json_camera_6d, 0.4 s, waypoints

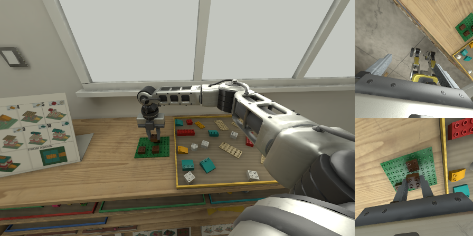R -109 89 559, 0 82 57, 100 0 -1, 31. L -347 27 70, 0 82 57, 84 -31 45, 110. Base. Head -33 35. Camera 459, 0 -82 -57
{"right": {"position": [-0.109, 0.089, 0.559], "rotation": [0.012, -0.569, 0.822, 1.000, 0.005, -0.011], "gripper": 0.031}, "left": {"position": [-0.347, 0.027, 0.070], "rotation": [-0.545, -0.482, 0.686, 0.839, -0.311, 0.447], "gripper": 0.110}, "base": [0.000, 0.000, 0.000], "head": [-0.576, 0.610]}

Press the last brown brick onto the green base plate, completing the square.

{"right": {"position": [-0.164, 0.082, 0.582], "rotation": [-0.055, -0.575, 0.816, 0.999, -0.030, 0.046], "gripper": 0.021}, "left": {"position": [-0.348, 0.027, 0.069], "rotation": [-0.545, -0.482, 0.686, 0.839, -0.312, 0.446], "gripper": 0.110}, "base": [0.000, 0.000, 0.000], "head": [-0.575, 0.610]}
